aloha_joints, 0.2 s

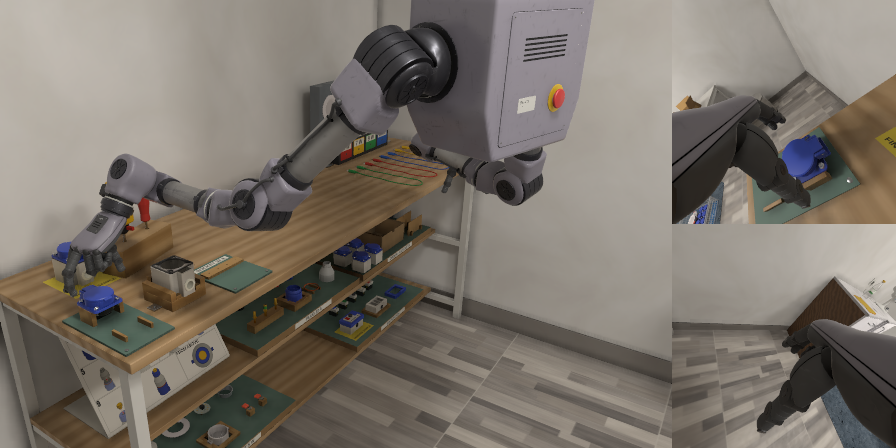R joints 9 15 93 -22 -115 110, 392 -467 872, 4 -2 -100, -50 -87 0, 96, tips 15 -12 123, 26 105 124, 5 106 125, -16 106 122, -40 102 103. L joints 32 21 56 -19 -91 92, 516 574 880, 1 0 -100, 25 -97 0, 96, tips 15 11 123, 26 -105 124, 5 -106 126, -11 -40 66, -27 -38 59. Torso joints 499. Base. Camera -620 908 1455, 70 -60 -39, -65 -76 1
[0.559, 0.374, 0.982, -0.328, -1.595, 1.611, 1.00, 0.015, 0.011, 0.123, 0.026, -0.105, 0.124, 0.005, -0.106, 0.126, -0.011, -0.040, 0.066, -0.027, -0.038, 0.059, 0.153, 0.254, 1.620, -0.381, -2.010, 1.912, 1.00, 0.015, -0.012, 0.123, 0.026, 0.105, 0.124, 0.005, 0.106, 0.125, -0.016, 0.106, 0.122, -0.040, 0.102, 0.103, 0.499, 0.000, 0.000, 0.000]

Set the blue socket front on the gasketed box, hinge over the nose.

[0.560, 0.365, 0.929, -0.342, -1.547, 1.623, 0.86, 0.015, -0.002, 0.125, 0.025, -0.097, 0.126, 0.005, -0.097, 0.126, -0.011, -0.040, 0.066, -0.027, -0.038, 0.060, 0.153, 0.254, 1.620, -0.381, -2.011, 1.912, 1.00, 0.015, -0.012, 0.123, 0.026, 0.105, 0.124, 0.005, 0.106, 0.125, -0.016, 0.106, 0.122, -0.040, 0.102, 0.103, 0.499, 0.000, 0.000, 0.000]
